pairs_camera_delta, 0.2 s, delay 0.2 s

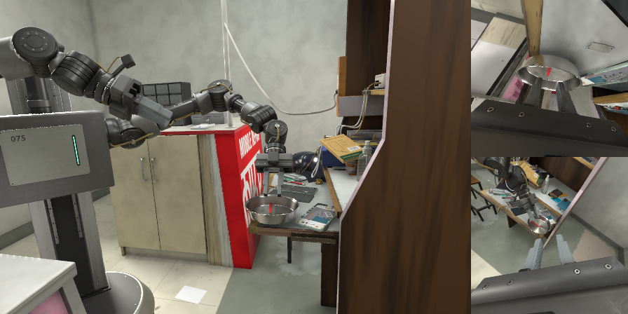R -166 -91 635, 87 43 22, 38 -33 -87, 28. L 109 102 788, -12 85 -51, 97 0 -23, 28. Camera 337, -5 -98 -21

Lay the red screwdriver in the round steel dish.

R: position x=+0 y=+0 z=+0 rotation rx=+0.0 ry=+0.1 rz=+0.0 | L: position x=-1 y=-71 z=+0 rotation rx=+0.1 ry=+0.1 rz=+0.0
